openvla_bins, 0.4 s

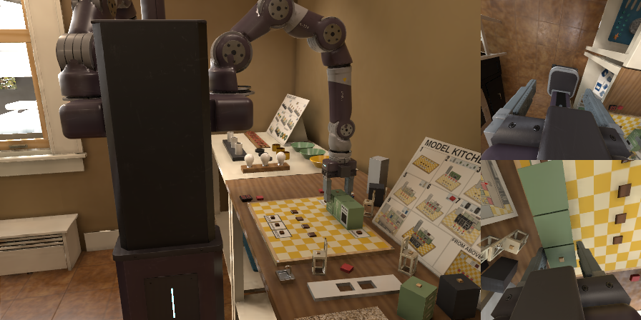R 312 116 1102, 3 96 28, -99 7 -16, 60. L -370 -132 1328, 2 96 28, 99 -6 15, 94. Base. Camera 493, -2 -96 -28

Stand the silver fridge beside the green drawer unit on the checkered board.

128 122 126 128 128 128 174 128 128 128 128 128 128 255 128 128 128
